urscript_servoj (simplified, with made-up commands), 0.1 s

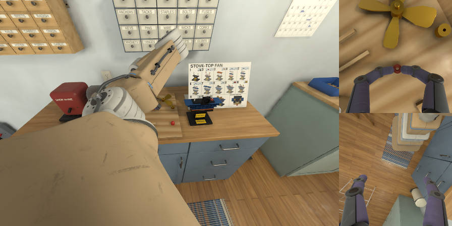R joints 134 27 -94 120 -84 41 94, 295 -181 255, 0 0 -100, 0 100 0, 126, tips 0 -74 146, 0 74 147. L joints 110 34 108 104 60 -7 -98, 204 660 26, 20 17 -96, 64 -77 0, 13, tips 0 19 130, 0 -11 131. Torso joints 539. Base. Head 65 42. Camera 53 79 520, 31 67 -67, 91 -42 0
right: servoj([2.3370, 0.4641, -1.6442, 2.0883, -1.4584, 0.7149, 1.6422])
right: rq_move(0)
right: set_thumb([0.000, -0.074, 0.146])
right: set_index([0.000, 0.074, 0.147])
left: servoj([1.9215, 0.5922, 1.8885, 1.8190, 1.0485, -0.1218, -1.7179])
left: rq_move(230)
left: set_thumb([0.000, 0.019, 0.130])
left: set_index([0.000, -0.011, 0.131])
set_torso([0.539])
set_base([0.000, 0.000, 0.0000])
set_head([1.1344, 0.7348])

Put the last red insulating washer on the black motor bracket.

right: servoj([2.3307, 0.4664, -1.6456, 2.0940, -1.4545, 0.7078, 1.6464])
left: servoj([1.9802, 0.5016, 1.8334, 1.9395, 1.0816, -0.1343, -1.8301])
left: rq_move(255)
left: set_thumb([0.000, 0.015, 0.129])
left: set_index([0.000, -0.007, 0.129])
set_torso([0.541])
set_base([0.000, 0.000, -0.0001])
